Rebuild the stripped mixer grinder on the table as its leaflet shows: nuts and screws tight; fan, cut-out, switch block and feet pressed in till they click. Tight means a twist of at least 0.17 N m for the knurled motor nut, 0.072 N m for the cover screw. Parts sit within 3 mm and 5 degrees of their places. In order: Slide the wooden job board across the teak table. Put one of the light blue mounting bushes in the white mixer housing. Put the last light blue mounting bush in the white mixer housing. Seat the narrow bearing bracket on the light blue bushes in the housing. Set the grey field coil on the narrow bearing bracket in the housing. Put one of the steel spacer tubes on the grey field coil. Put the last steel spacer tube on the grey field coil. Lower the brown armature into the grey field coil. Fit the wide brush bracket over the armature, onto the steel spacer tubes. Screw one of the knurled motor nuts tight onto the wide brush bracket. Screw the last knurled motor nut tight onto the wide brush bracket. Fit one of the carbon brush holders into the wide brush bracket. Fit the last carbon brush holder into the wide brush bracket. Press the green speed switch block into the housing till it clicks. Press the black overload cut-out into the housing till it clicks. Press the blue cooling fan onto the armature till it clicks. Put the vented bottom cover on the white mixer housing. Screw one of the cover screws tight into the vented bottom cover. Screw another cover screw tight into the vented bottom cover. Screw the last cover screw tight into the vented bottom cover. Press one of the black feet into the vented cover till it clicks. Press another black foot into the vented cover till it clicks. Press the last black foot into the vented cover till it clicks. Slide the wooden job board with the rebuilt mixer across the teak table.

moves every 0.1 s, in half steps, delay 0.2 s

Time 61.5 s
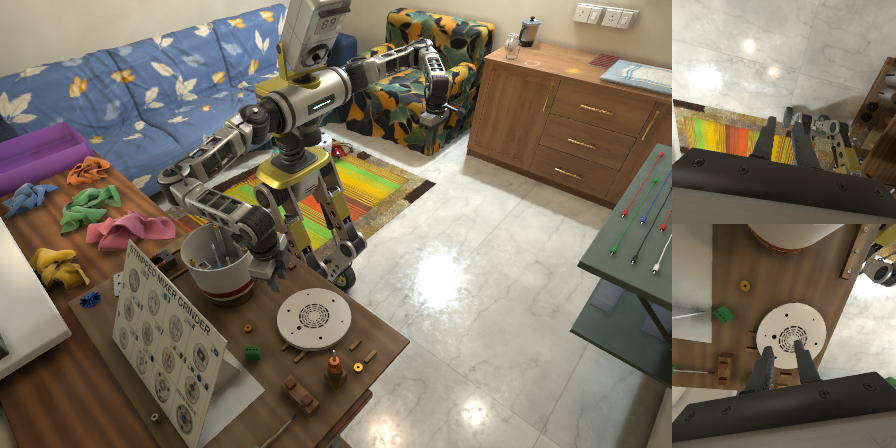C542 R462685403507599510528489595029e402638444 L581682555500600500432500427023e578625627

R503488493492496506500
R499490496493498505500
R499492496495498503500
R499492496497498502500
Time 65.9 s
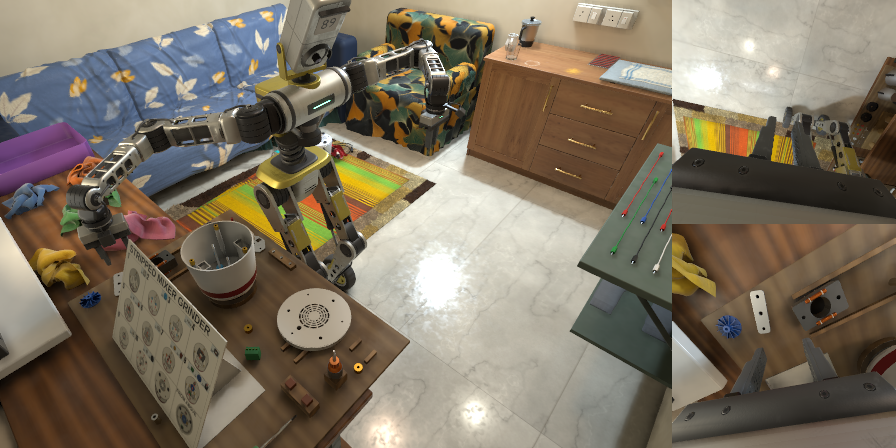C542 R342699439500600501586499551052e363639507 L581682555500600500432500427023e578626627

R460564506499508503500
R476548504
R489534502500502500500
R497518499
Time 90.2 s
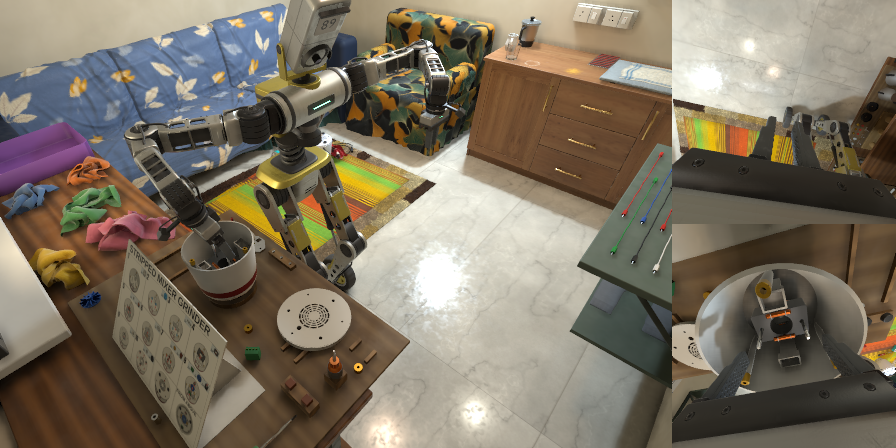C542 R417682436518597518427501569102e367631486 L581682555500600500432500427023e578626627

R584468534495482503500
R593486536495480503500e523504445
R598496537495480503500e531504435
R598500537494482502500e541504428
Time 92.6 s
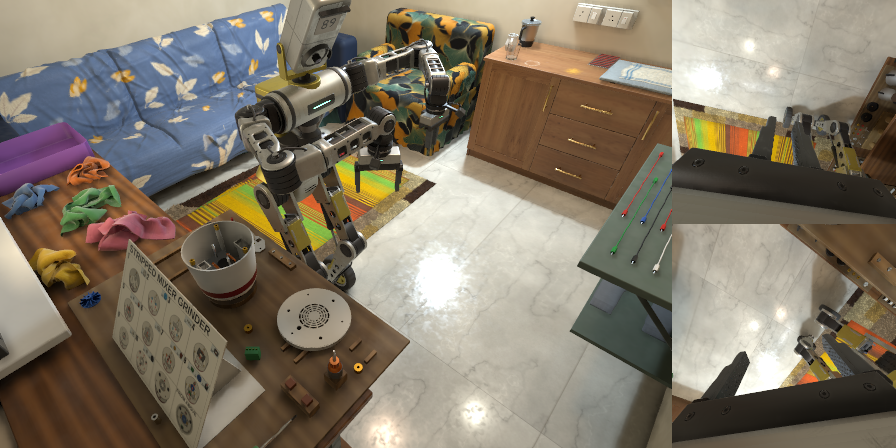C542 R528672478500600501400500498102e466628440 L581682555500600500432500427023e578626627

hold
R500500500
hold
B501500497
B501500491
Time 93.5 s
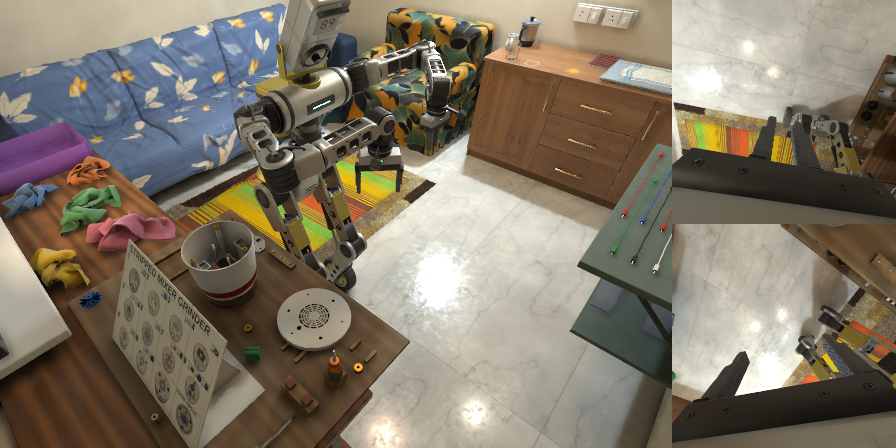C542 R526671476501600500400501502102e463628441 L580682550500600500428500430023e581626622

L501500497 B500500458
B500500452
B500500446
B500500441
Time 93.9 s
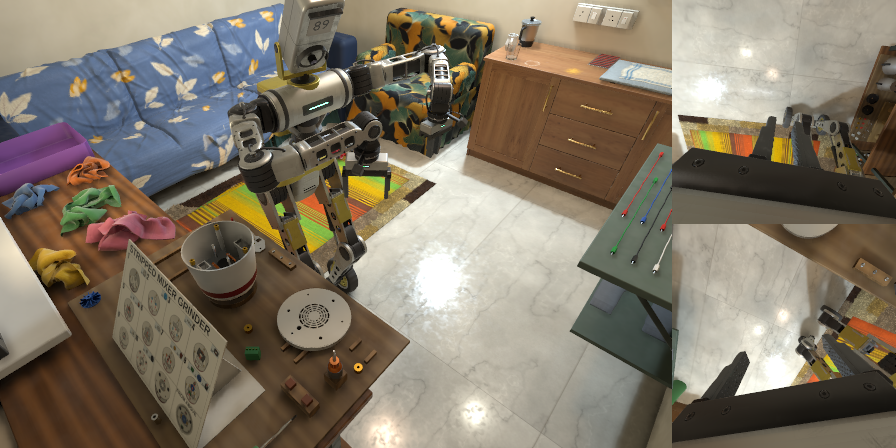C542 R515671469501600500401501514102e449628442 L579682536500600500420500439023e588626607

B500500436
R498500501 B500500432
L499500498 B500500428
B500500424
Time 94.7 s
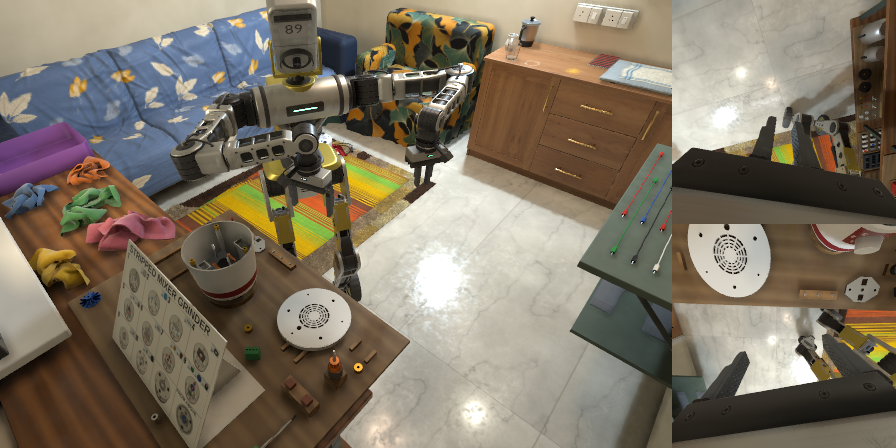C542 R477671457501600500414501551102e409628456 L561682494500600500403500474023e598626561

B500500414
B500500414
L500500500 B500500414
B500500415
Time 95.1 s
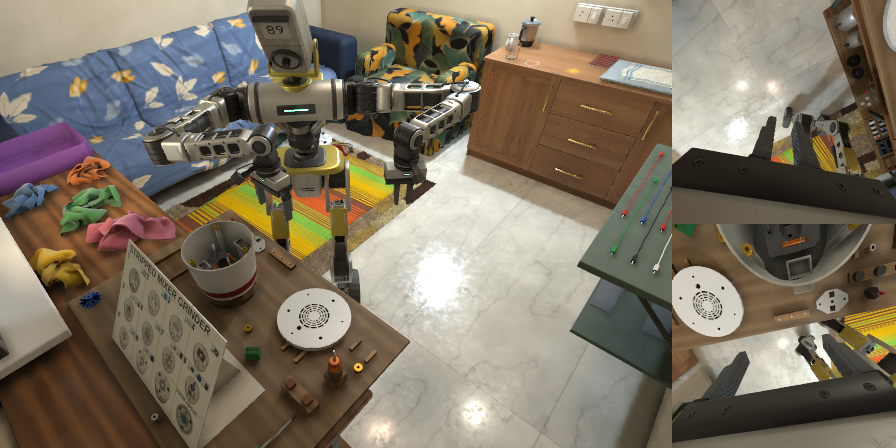C542 R451672458500600499429501571102e385628474 L542682473500600500400500499023e594626528

B500500416
B500500418
B500500420
B500500423
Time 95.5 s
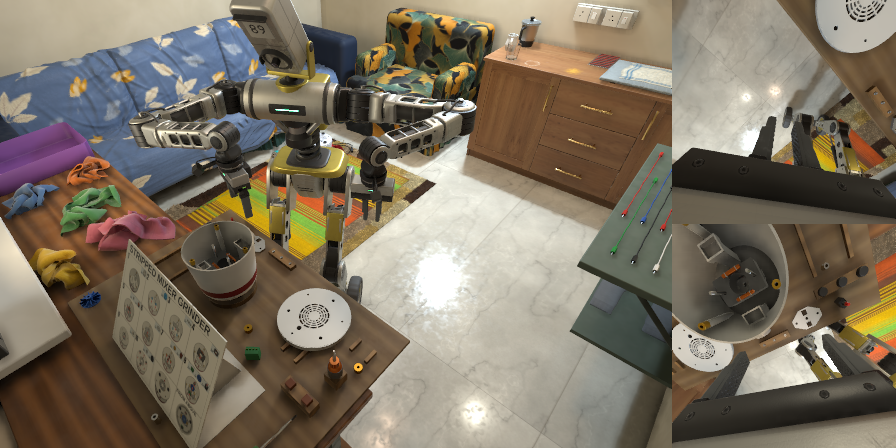C542 R427672465500600499449501586102e366628497 L518682456500600500403500525023e582626497

B500500426
B500500430
B500500435
B500500440
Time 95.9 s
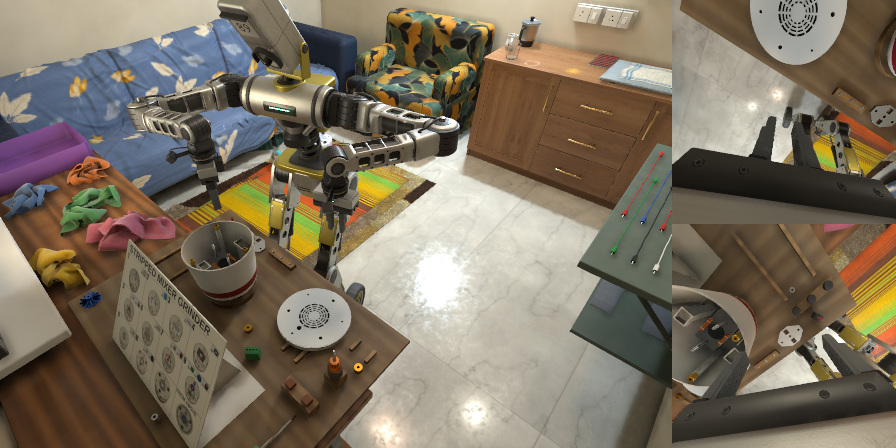C542 R407671476500600499470501595102e355628522 L494682447500600500411500546023e565626472

B500500445
R502500499 B500500450
L503500501 B500500455
B500500461
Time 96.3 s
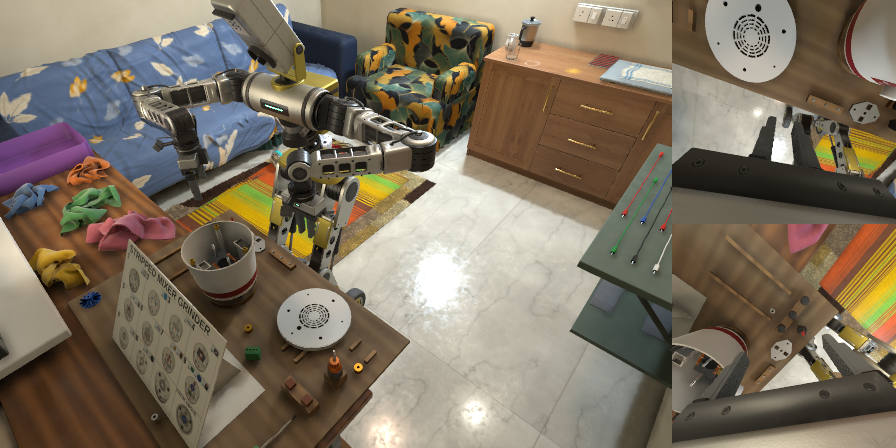C542 R393671488500600499487501599102e350628543 L474682444500600500421500561023e548626455

B500500468
B500500475
B500500482
B500500488
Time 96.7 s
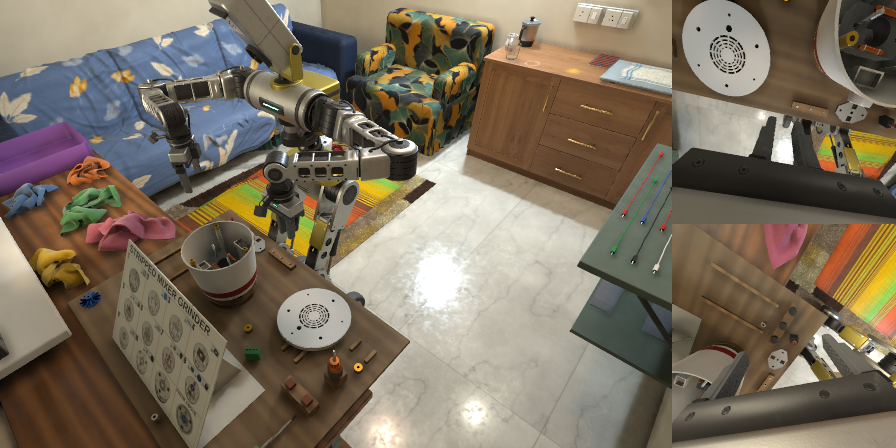C542 R386672497500600499499501600102e349628559 L461682444500600500428500570023e533626445

R502500499 L502500499
hold
hold
hold
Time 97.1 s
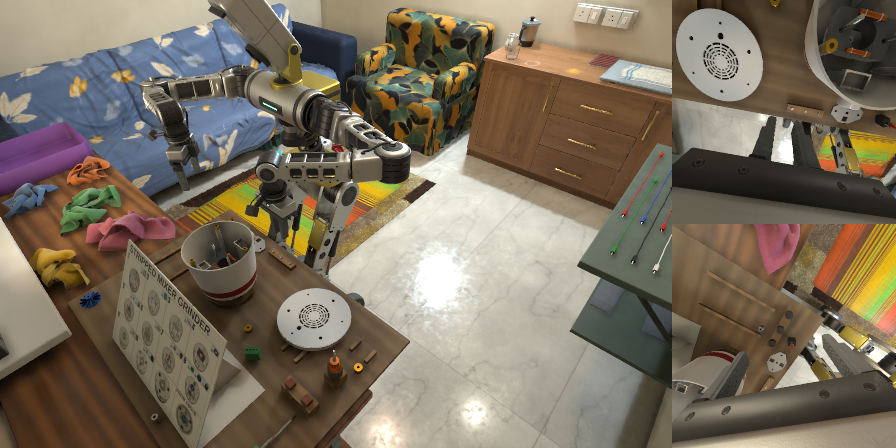C542 R385672499500600499501501600102e350628561 L459682444500600500430500571023e531626444

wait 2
B498500496
B494500492
B491500487
B488500483
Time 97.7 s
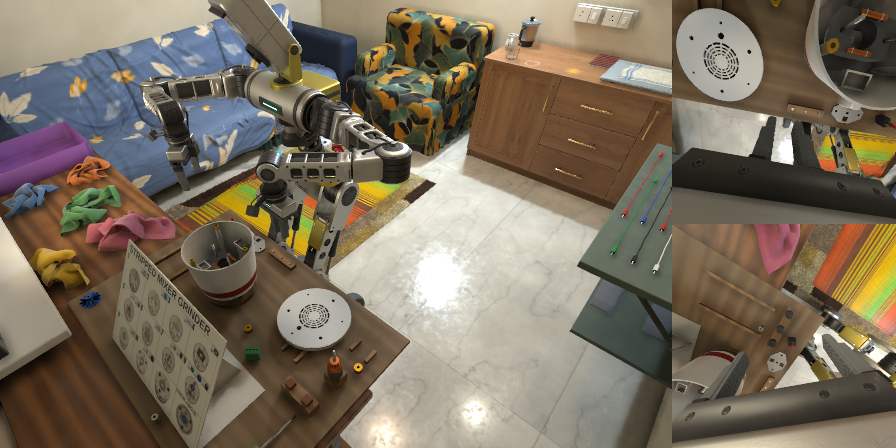C542 R385672499500600499502501600102e350628561 L459682444500600500430500571023e531626444

B485500478
B482501474
B479501470
L500500500 B476501466
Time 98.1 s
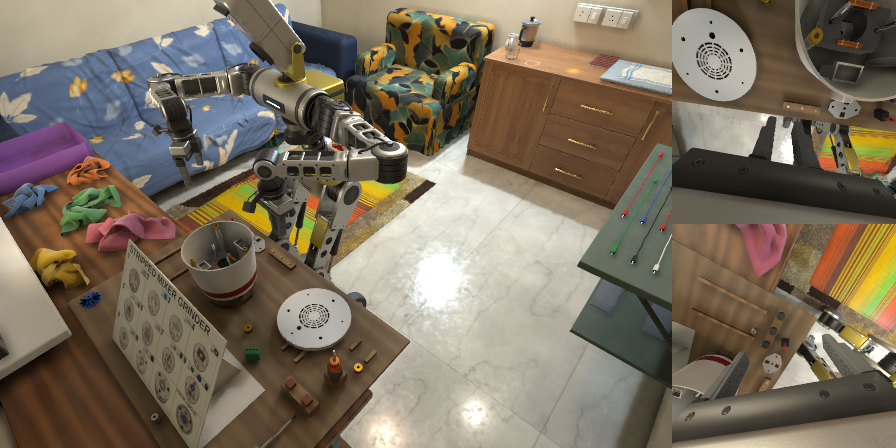C542 R385672506500600500506500600102e354628571 L457682448500600500434500575023e529626444

L498500501 B473501461
R499500503 B470501457
B468501453
B465501449
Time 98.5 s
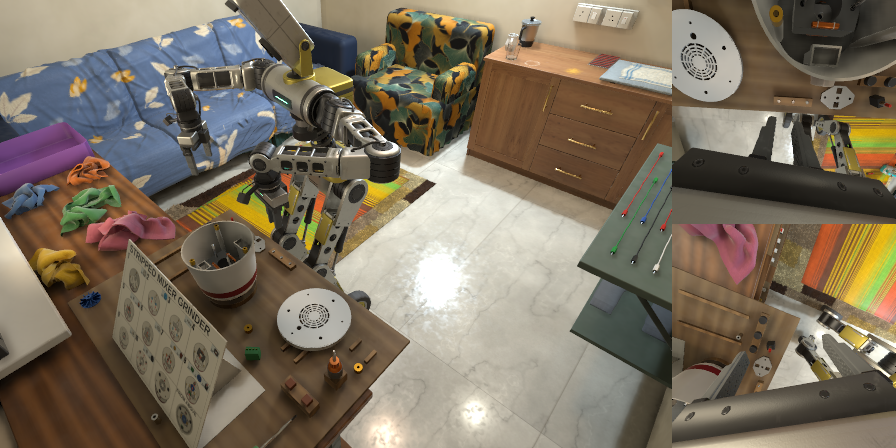C542 R388672521500600499516501599102e363628588 L453682456500600500441500581023e525626445

B463502446
B460502442
B458503439
B456503436
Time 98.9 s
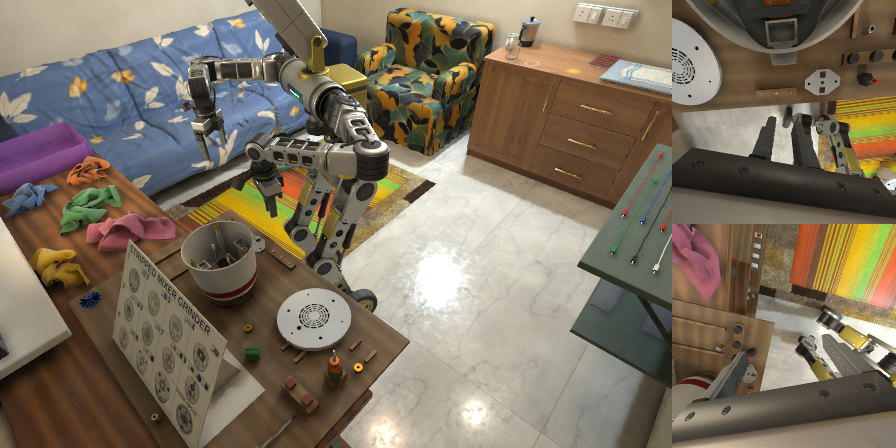C542 R396672546500600499533501594102e386628620 L449682471500600500456500590023e516626448

B454503433
L500500500 B452503429
B450503427
B448503425
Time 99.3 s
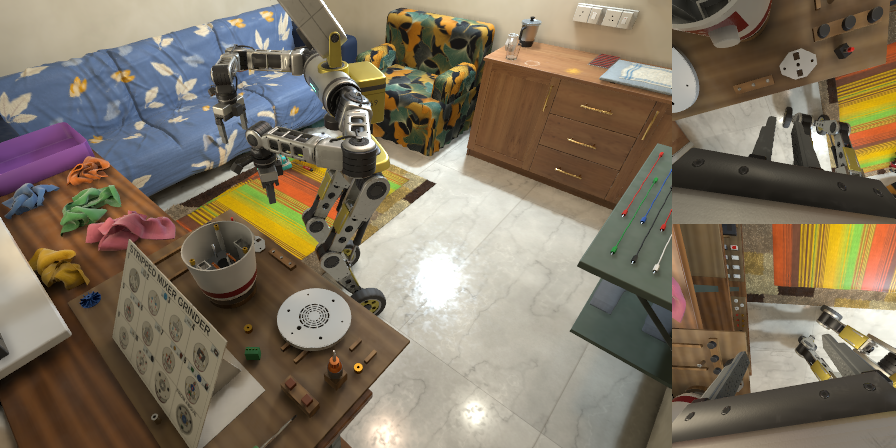C542 R408672569500600499548501587102e407628641 L447682486500600500472500596023e511626451

L500500500 B446504422
B445504420
B444504418
R500500500 B443504417
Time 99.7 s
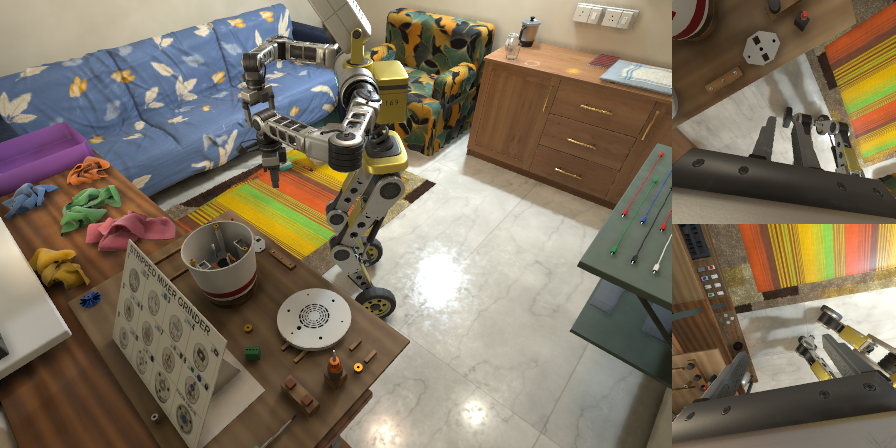C542 R429672596500600499567501574102e444628666 L449682506500600500494500600023e503626458

B441505415
B440505414
B440505413
R500500500 B440505412
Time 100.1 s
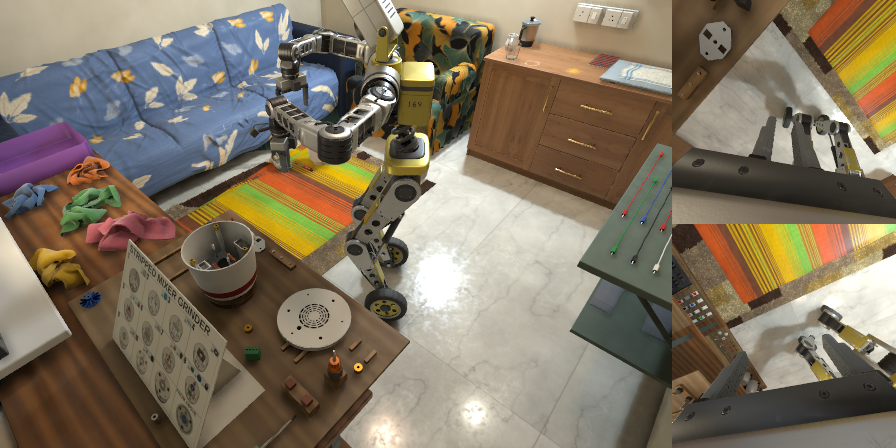C542 R459672619499600500583501556102e491628683 L456682527500600500519500598023e497626467

B440505411
B439505411
B439505412
B439505412
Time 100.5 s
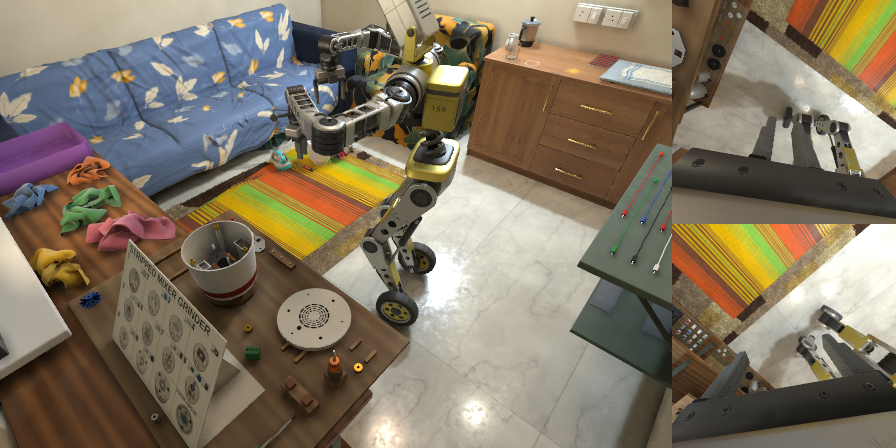C542 R496672634499600500595501532102e543628688 L469682546500600500544500590023e493626478

B440505412
B440505412
B441504413
B441504415
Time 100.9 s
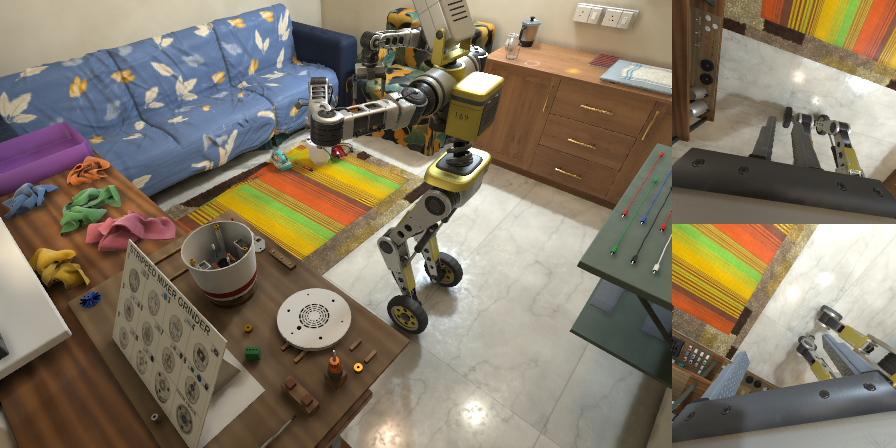C542 R536672640499600500600501506102e596628679 L487682562500600500566500575023e492626490

B442504416
B443505417
B445505419
B446504422
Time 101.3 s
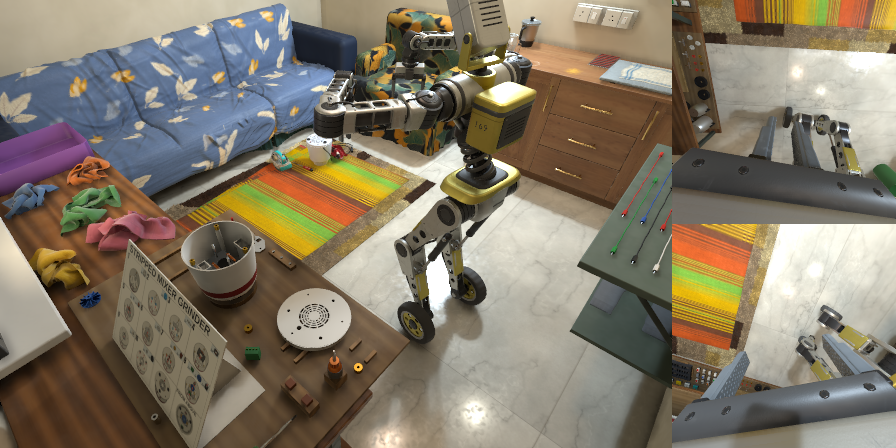C542 R575672635499600500598501481102e642628658 L507682572500600500583500556023e494626501

B448503424
B449503426
B451503428
B453503431
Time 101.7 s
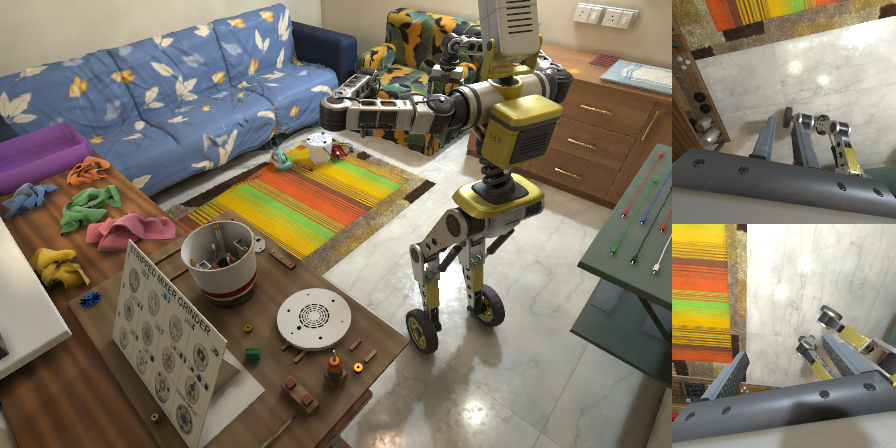C542 R608672621499600500591501458102e679628628 L528682576500600500594500535023e498626510

B455503434
B457503437
B459502441
B461502444
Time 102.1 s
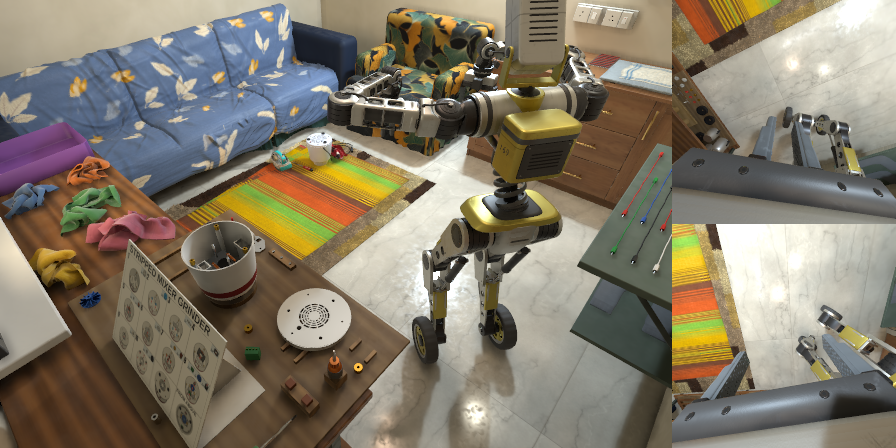C542 R634672604499600500580501440102e705628595 L546682576500600500599500515023e503626518

B464501448
B467501452
R498500501 L498500501 B470501456
B472501459
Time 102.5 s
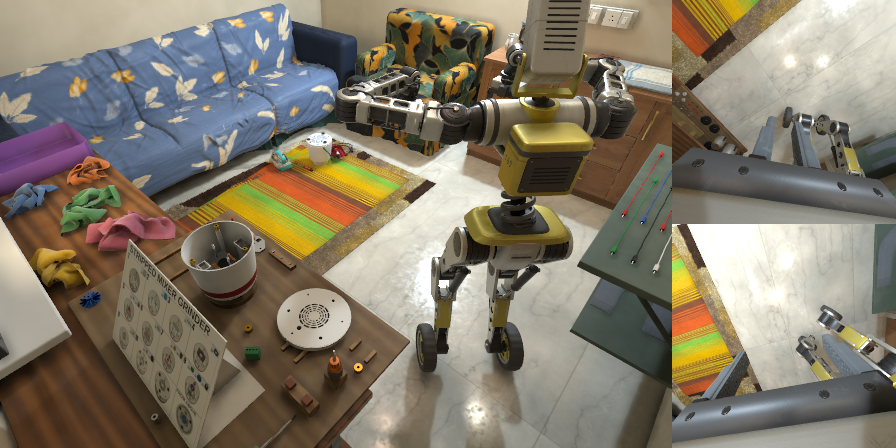C542 R654672583500600501568501426102e723628559 L562682572500600500600500496023e510626524

B475501463
B477501468
B480501472
B484500476
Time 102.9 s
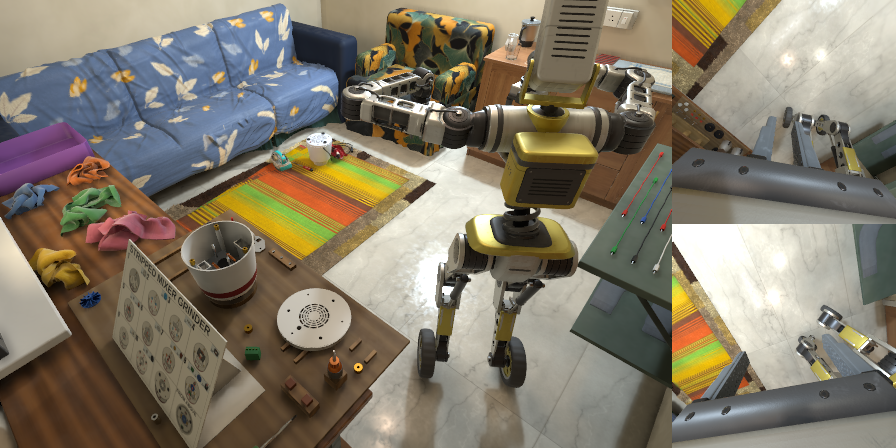C542 R663672570500600501559501420102e729628542 L571682569500600500599500486023e513626526

L499500498 B487500481
B490500486
R497500499 L497500499 B493500490
B496500494
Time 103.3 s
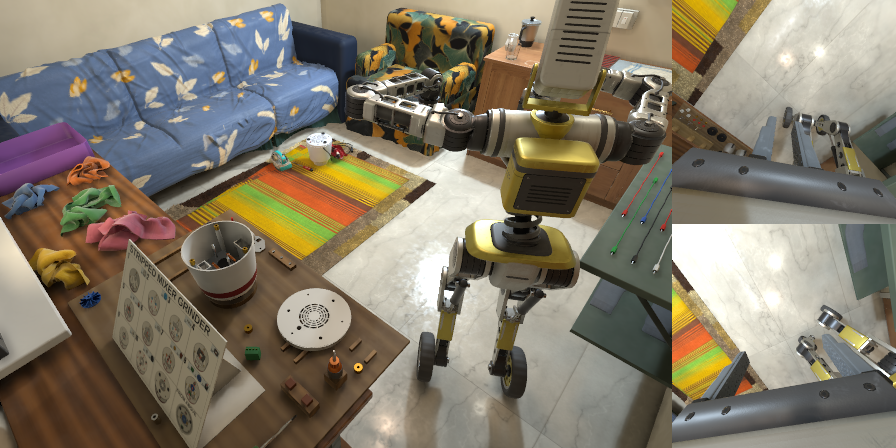C542 R669672561500600501553501415102e732628528 L577682566500600500598500479023e516626527

hold
hold
hold
B499500500
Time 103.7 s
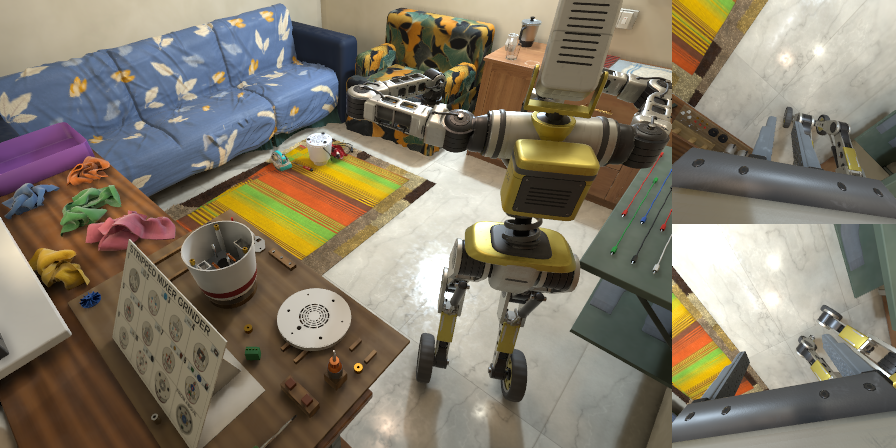C542 R670672558500600501552501414102e733628524 L578682565500600500597500476023e517626527

B494500499
B487500497
B480500496
B473500495
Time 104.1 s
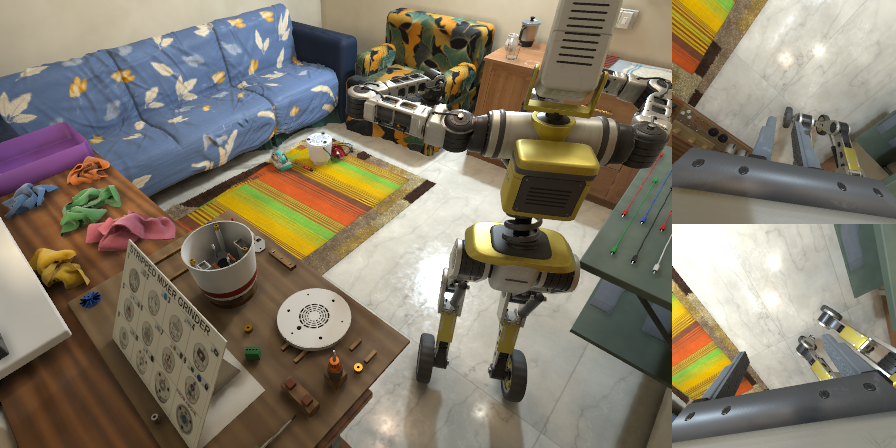C542 R670672557500600500552500414102e733628523 L578682565500600500597500477023e517626526

B467500494
B461500493
B455501492
B449501491
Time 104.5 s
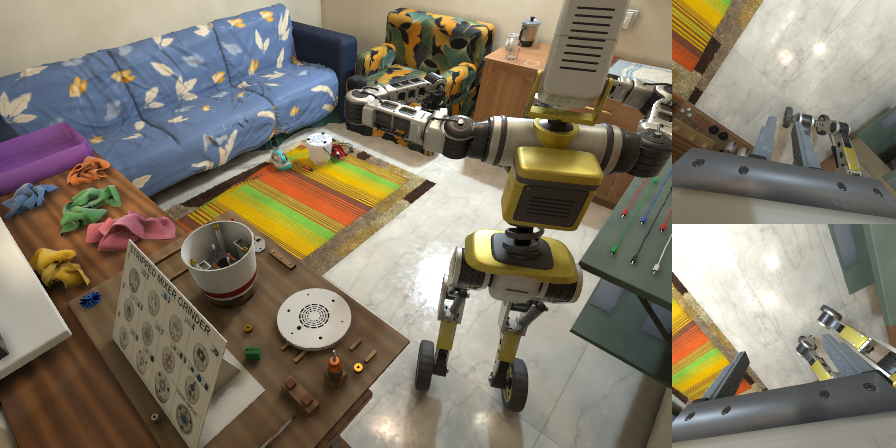C542 R669672546500600500550500414102e731628511 L577682555500600500597500475023e515626518

B444501490
B440500489
B436500488
B433501487
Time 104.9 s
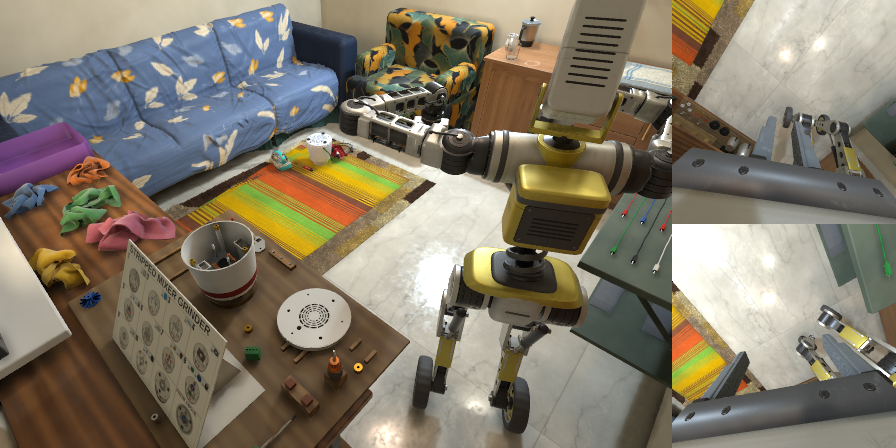C542 R665672525500600500548501412102e727628488 L574682536500600500596500473023e511626500

B431501487
B429501487
B427501487
B426501487
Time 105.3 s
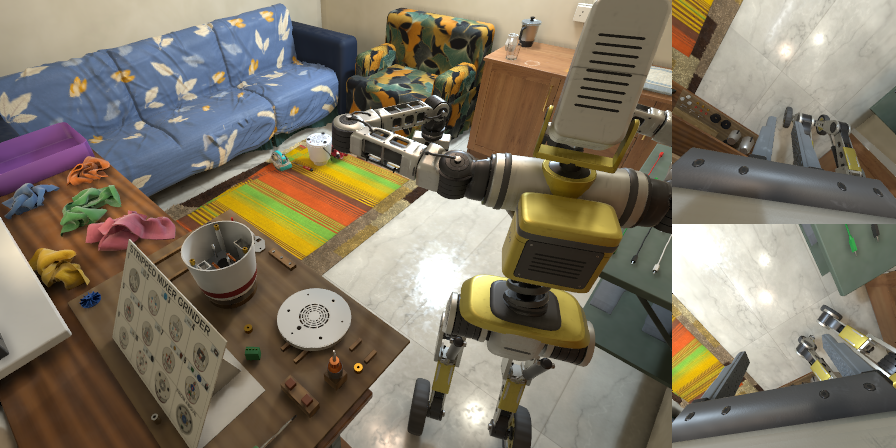C542 R660672496500600501545501411102e720628457 L570682510500600500595500469023e505626477

B426501487
B427501486
B429501486
B431501487
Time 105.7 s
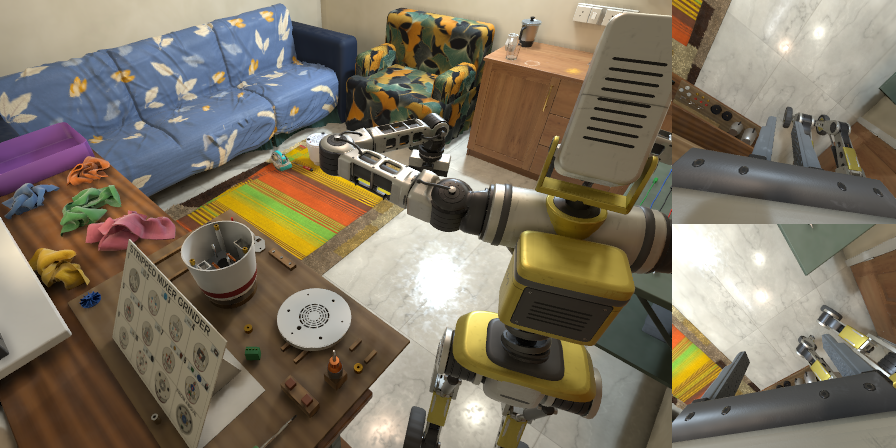C542 R654672464500600501541501409102e712628423 L563682482500600500594500465023e498626452

B433500488
B436500489
B440500489
B445501490
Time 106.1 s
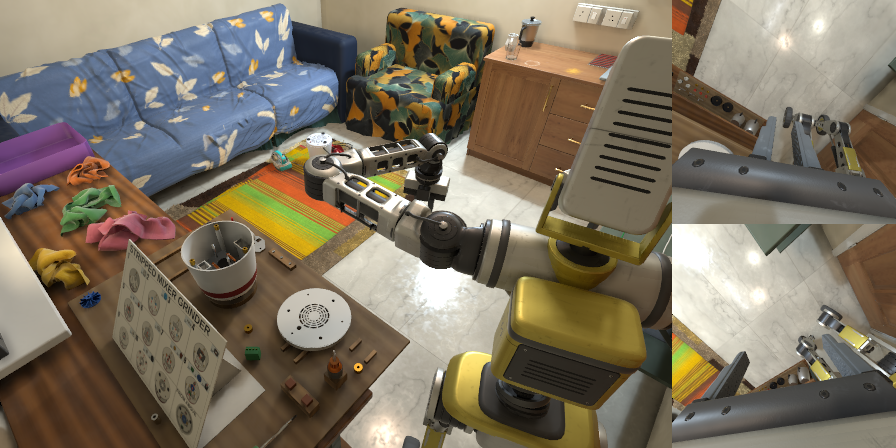C542 R645672431500600501537501407102e701628383 L556682453500600500592500461023e488626422

B450501491
B456501492
B461500493
B468500494
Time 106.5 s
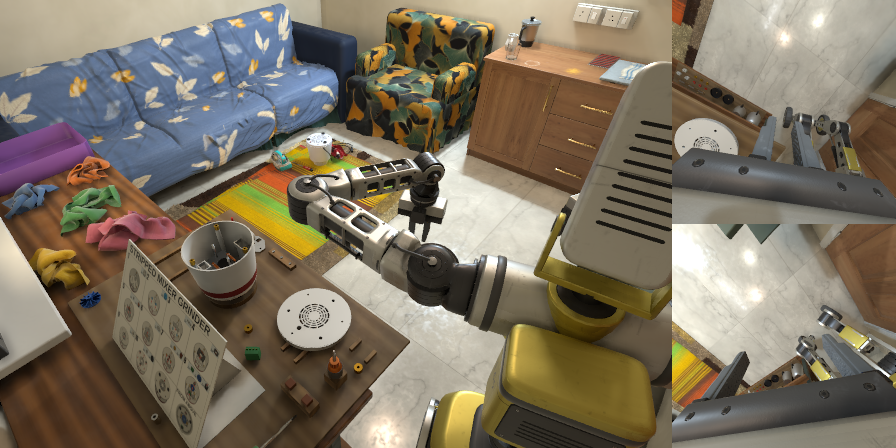C542 R639671410500600501535501406102e694628365 L550681435500600500591500459023e483626409

B474500495
B481500496
B488500498
B495500499
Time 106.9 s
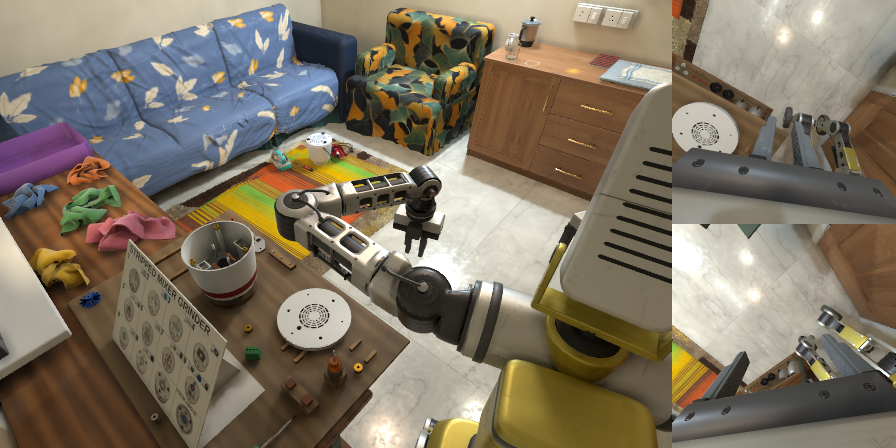C542 R634671396500600501533501406102e689628350 L546681422500600500590500457023e478626398

hold
hold
hold
hold
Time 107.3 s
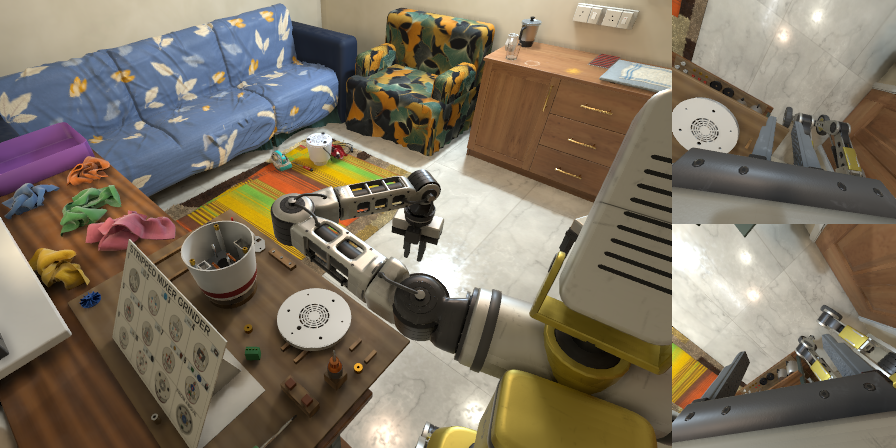C542 R634672393500600501533501405102e688628347 L545682420500600500590500457023e477626395

B500500501
B500500510
B500500527
R498500501 L497500499 B500500543
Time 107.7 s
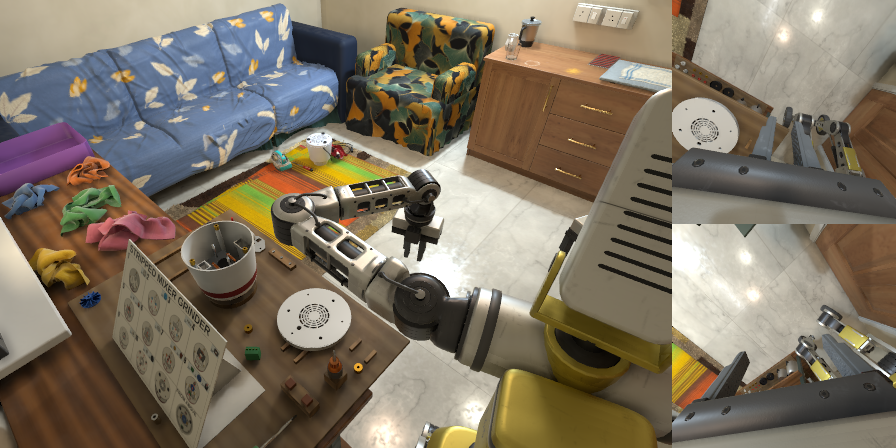C542 R633672394500600501533501406102e688628347 L545682420500600500590500457023e477626395

B500500550
B500500546
B500500532
hold
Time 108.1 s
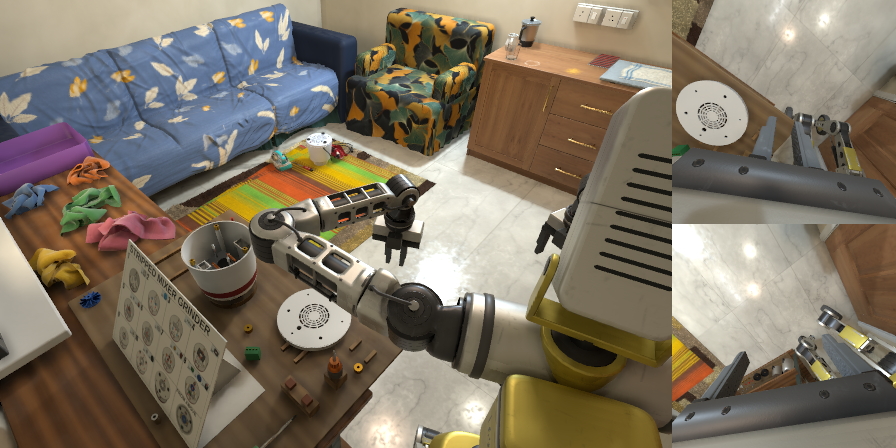C542 R622672400500600501544501410102e683628359 L531682415500600500595500469023e468626384

R502500499 L503500501
hold
hold
hold
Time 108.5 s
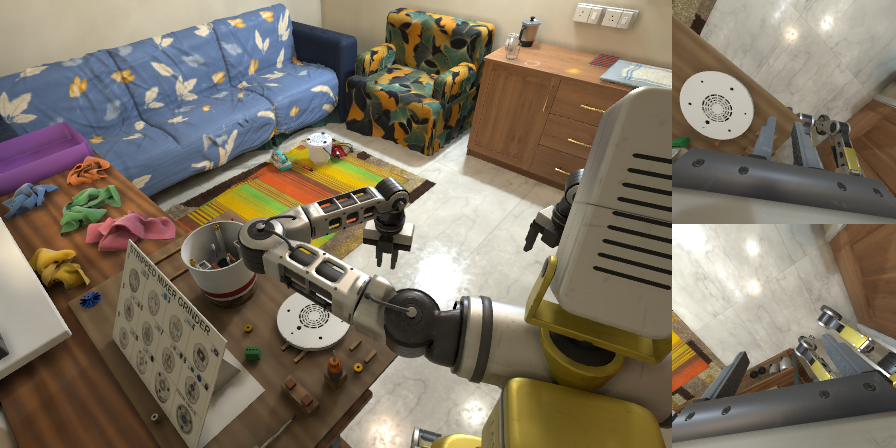C542 R619672402500600501548501412102e680628365 L528682413500600500596500472023e464626378

L478494489500484500500
L454486476500468500503
L428478462500450500500
L411474455500438500500
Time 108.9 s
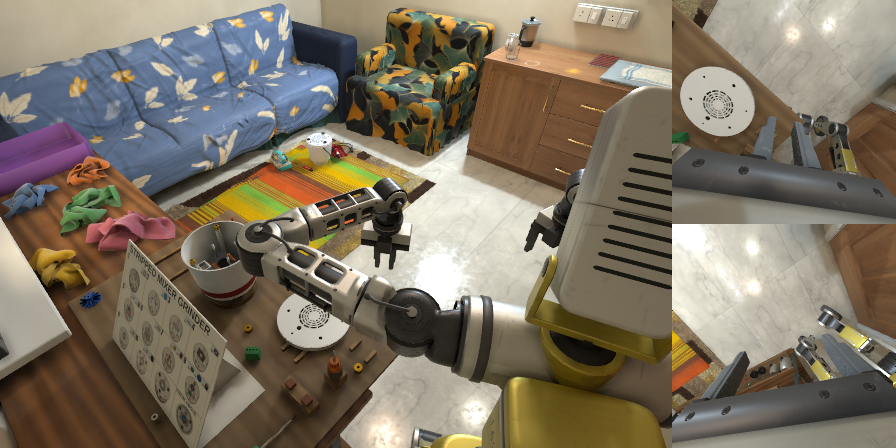C542 R619672402500600501548501412102e680628365 L523680411500600500599500483023e461628373

L403474450500434500500
L402472449500432500500
L403472448498432501500
L403472448498432501503e493526398
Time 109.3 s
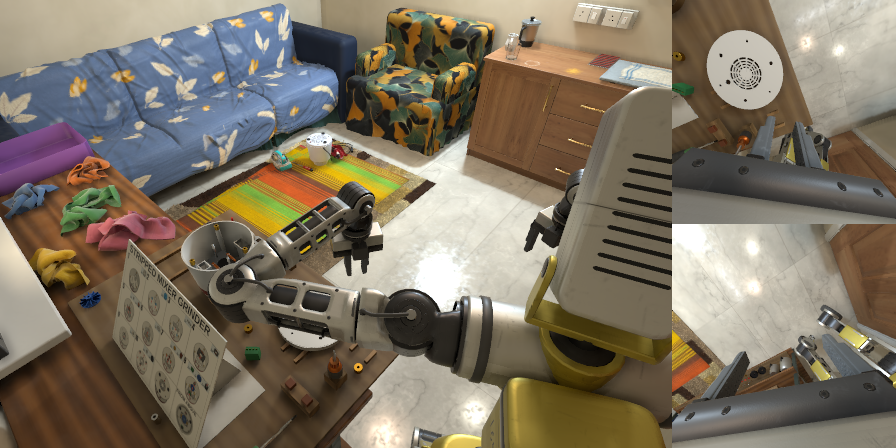C542 R619672402500600501548501412102e680628365 L506675402501600501597499524026e455634356

L402472449498432501500e500508401
L400472450498432501500e505484402
L400472450498432501500e511468403
L402472449498432501503e516456407
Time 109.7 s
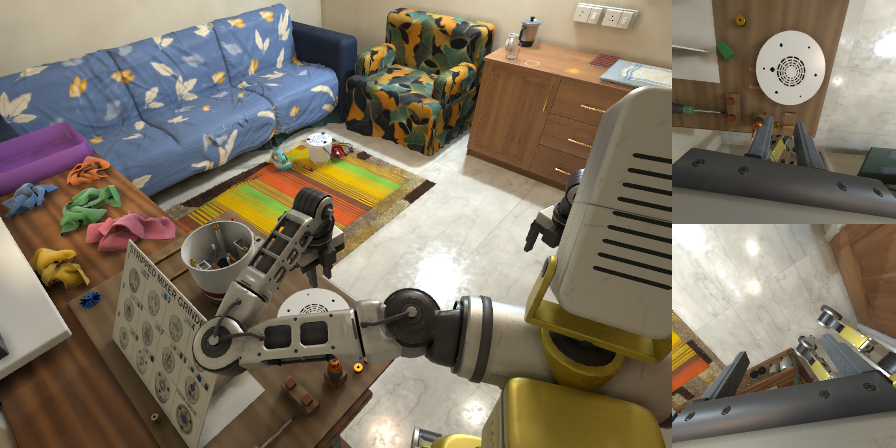C542 R619672402500600501548501412102e680628365 L485669391501600501573499568029e453640334

Re500500500 L403472450498432501500e523444414
L403472450498432501500e527436423
L403472450500432500500e532428434
L403472450501434502503e529446451
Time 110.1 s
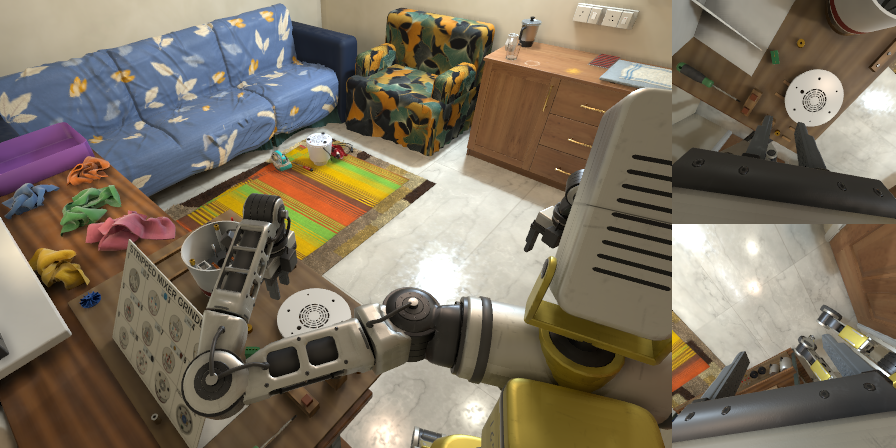C542 R619672402500600501548501412102e680628365 L464663380500600500531500595032e456631313

L404474452501434502500
L406478451500432500500
L409484453498430501500
L416492456498430501500
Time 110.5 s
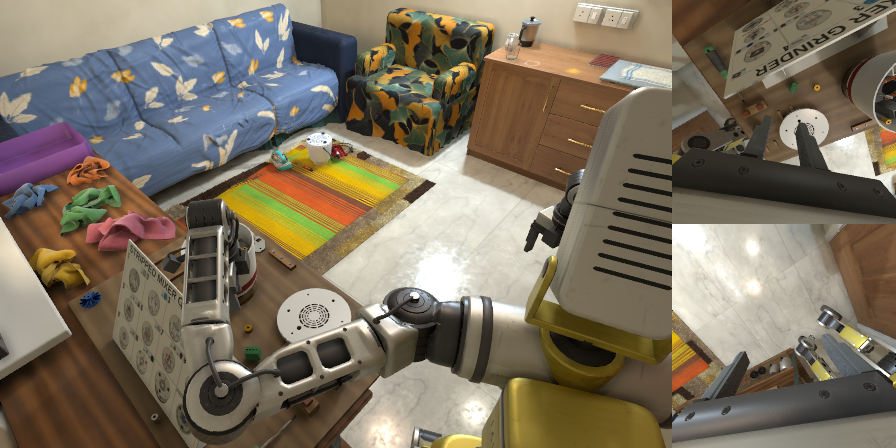C542 R619672402500600501548501412102e680628364 L444657370500600501481499598035e462620302

L426504459498432501500
L432514462500432500500e498502501
L433530463501432502500
L435550465499436503503
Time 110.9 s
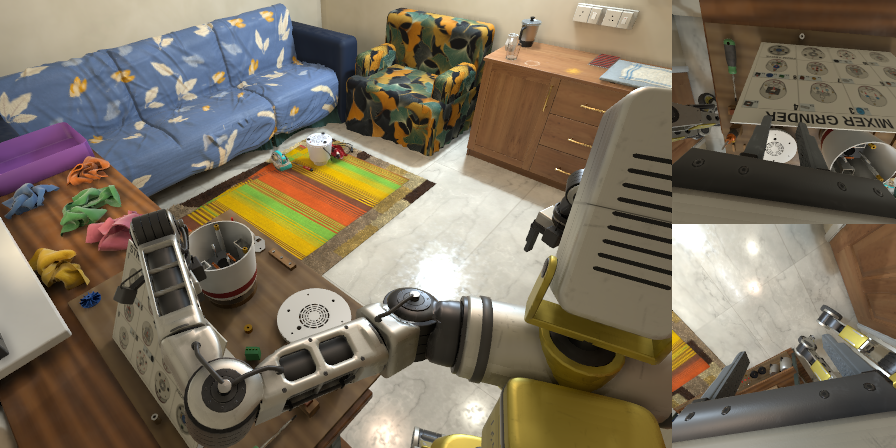C542 R619672402500600501548501412102e680628364 L426657360501600500435501576035e464617301

L439570464498450501500
L445584465500466500500
L449594467500482500500
L452598470501492502500e490546507
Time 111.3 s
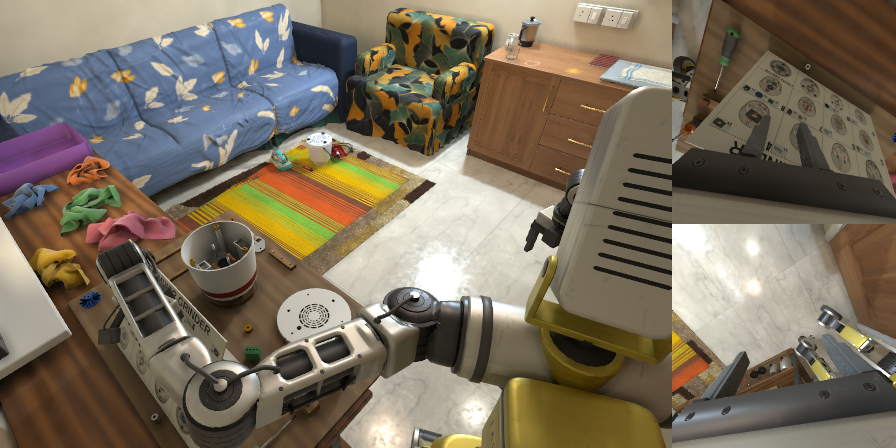C542 R619672402500600501548501412102e680628364 L411671351501600500408501540038e463621301

L456600472e490552510
L459600475e487548516
L457600473498500501500e490546524
L460598474e485548532
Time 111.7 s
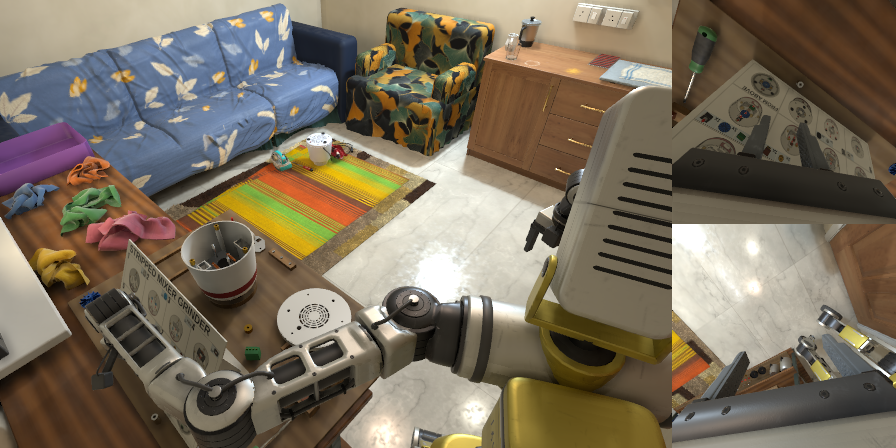C542 R619671402500600501548501412102e680628364 L403690346501600501407500536038e461629303

L464584476e488544532
L471570483
L483552490
L492536496
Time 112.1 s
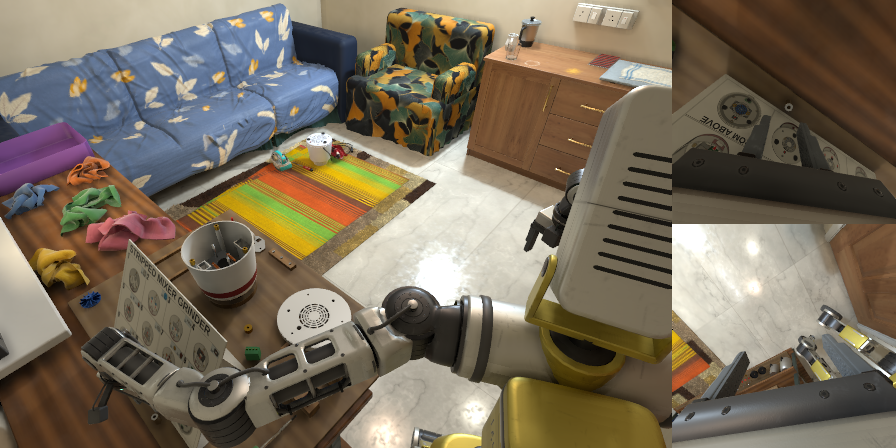C542 R619672402500600501548501412102e680628364 L395709341501600500407501536038e458639309

L498518497
hold
L500500500
hold
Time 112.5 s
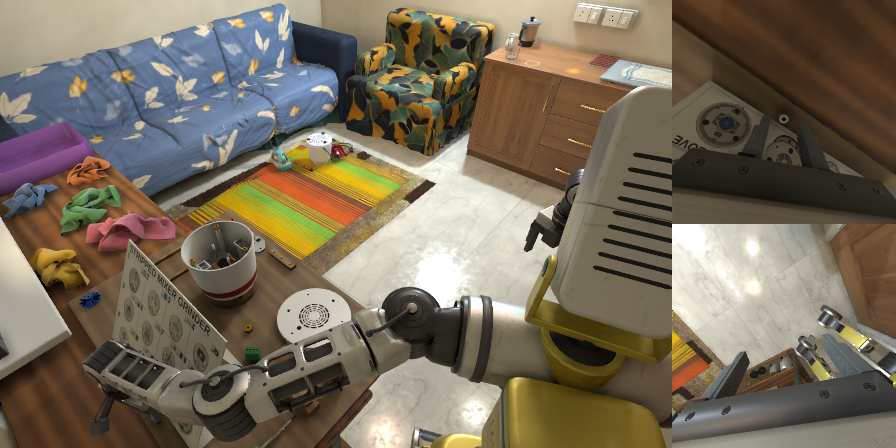C542 R619672402500600501548501412102e680628364 L393716339500600500407500536038e458643313

L500502500
L499516503
L501530504
L501534504
L500532500
L500524500
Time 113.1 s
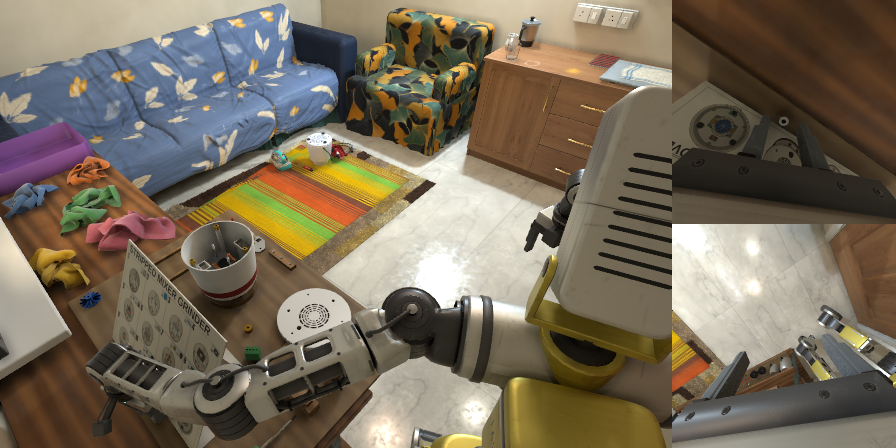C542 R619672402500600501548501412102e680628364 L393719340500600500407500536038e457645314

L500516500
L500508500
hold
hold
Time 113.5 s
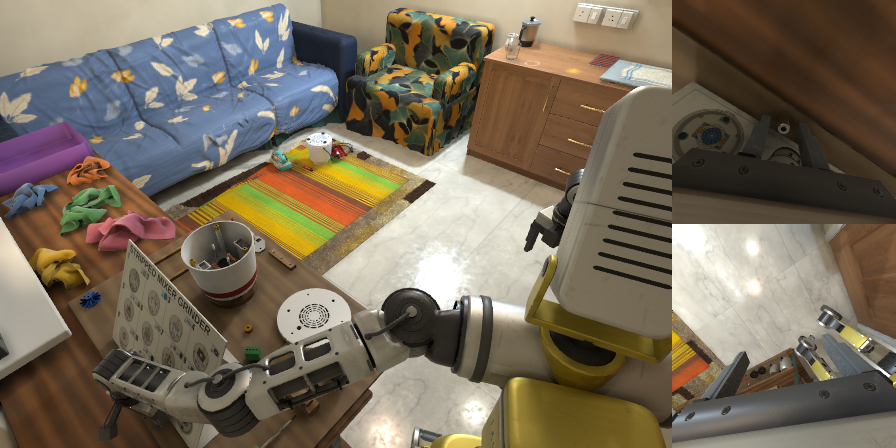C542 R619672402500600501548501412102e680628364 L393724340500600500407500536038e457648316

L500500500500500500462
hold
hold
hold
hold
